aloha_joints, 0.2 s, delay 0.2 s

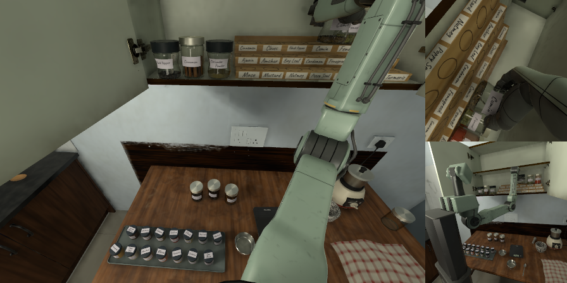R joints 13 87 85 30 -93 -86, 813 -70 902, 92 -33 -22, 34 94 1, 71, tips 19 11 149, 28 99 150, 5 104 150, -16 106 146. Torso joints 671. Base. Head 24 38. Camera 109 35 904, 72 32 -62, 40 -92 0
[0.226, 1.510, 1.484, 0.530, -1.620, -1.503, 0.62, 0.019, 0.011, 0.149, 0.028, 0.099, 0.150, 0.005, 0.104, 0.150, -0.016, 0.106, 0.146, 0.671, 0.000, 0.000, 0.000, 0.415, 0.664]

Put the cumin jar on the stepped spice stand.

[0.163, 1.609, 1.145, 0.473, -1.396, -1.613, 0.49, 0.020, 0.047, 0.143, 0.027, 0.081, 0.148, 0.005, 0.091, 0.148, -0.016, 0.100, 0.146, 0.671, 0.000, 0.000, 0.000, 0.415, 0.664]
